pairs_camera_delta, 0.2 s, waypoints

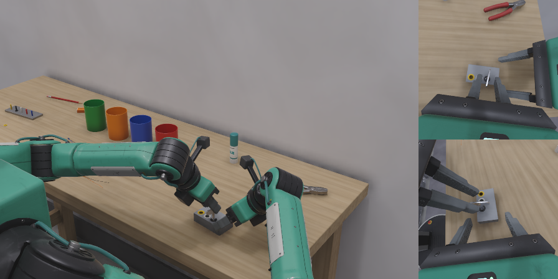R 49 191 1261, -51 43 75, 68 -33 65, 74. L 3 158 1256, 41 56 72, 68 33 -65, 28. Camera 788, -1 -89 -46

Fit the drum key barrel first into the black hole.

R: position x=+19 y=-29 z=-34 | L: position x=-15 y=-31 z=-32 rotation rx=+0.0 ry=-0.1 rz=+0.0
